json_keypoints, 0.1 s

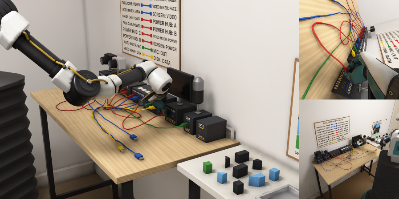R 546 -460 47, 48 -23 -85, 44 90 0, 0, tips 19 37 124, 16 57 125, 7 45 63, -11 43 56, -22 42 51. Base. Camera -800 -1184 600, 82 48 -31, 50 -87 -3
{"arm": {"points": [488.2, -432.1, 148.5, 541.4, -468.6, 46.8, 550.1, -450.6, 46.9], "thumb": [18.6, 36.6, 123.7], "index": [16.2, 56.7, 125.4], "middle": [6.7, 45.5, 62.5], "ring": [-10.6, 43.4, 56.1], "little": [-21.9, 41.9, 51.2]}, "base": [0.0, 0.0, 0.000]}

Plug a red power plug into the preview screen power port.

{"arm": {"points": [492.6, -435.7, 149.2, 546.5, -473.1, 48.3, 555.4, -455.1, 48.3], "thumb": [19.2, 64.5, 111.0], "index": [22.0, 27.6, 110.3], "middle": [6.7, 45.5, 62.4], "ring": [-10.8, 43.6, 55.8], "little": [-21.4, 41.9, 51.3]}, "base": [0.1, -0.2, 0.000]}
